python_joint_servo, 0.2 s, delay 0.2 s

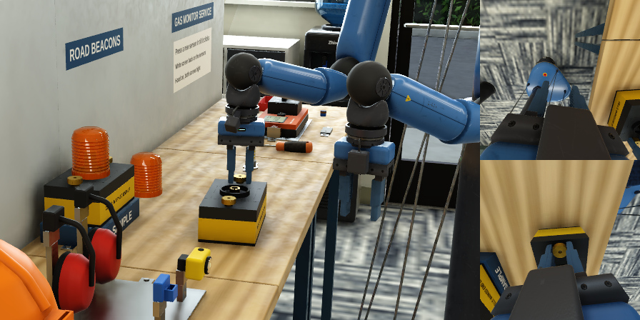R joints -19 9 96 0 -104 132, 468 -84 938, 0 0 -100, -92 39 0, 26. L joints 9 -6 119 0 -113 36, 379 264 972, -1 0 -100, 71 -71 0, 43. Torso joints 807. Base. Camera 1061 1412 1426, -35 -90 -27, -93 36 3
right.servo_j([-0.325, 0.152, 1.671, 0.003, -1.816, 2.300])
right.gripper.move(0.026)
left.servo_j([0.160, -0.111, 2.080, 0.001, -1.975, 0.623])
left.gripper.move(0.043)
torso.move(0.807)
base.move(0.000, 0.000, 0.000)

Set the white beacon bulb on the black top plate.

right.servo_j([-0.324, 0.154, 1.671, 0.002, -1.823, 2.300])
right.gripper.move(0.039)
left.servo_j([0.160, -0.110, 2.078, 0.001, -1.974, 0.623])
